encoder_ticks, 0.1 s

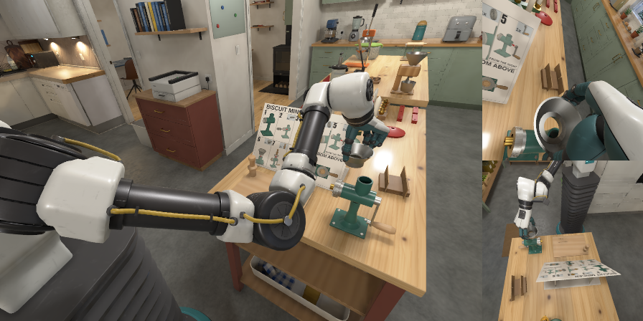R joints 37 50 80 27 -87 27, 498 -616 1140, 0 0 -100, 76 -65 0, 76, tips 15 3 124, 24 96 125, 6 92 125, -10 42 56, -22 42 51. Torso joints 448. Base. Camera -95 -500 1492, 77 31 -56, 32 -94 -8
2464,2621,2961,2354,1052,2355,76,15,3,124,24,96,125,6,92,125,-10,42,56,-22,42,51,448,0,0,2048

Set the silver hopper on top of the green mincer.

2449,2655,2929,2369,1080,2375,62,16,18,124,23,86,126,6,88,125,-10,42,56,-21,41,51,448,0,0,2048
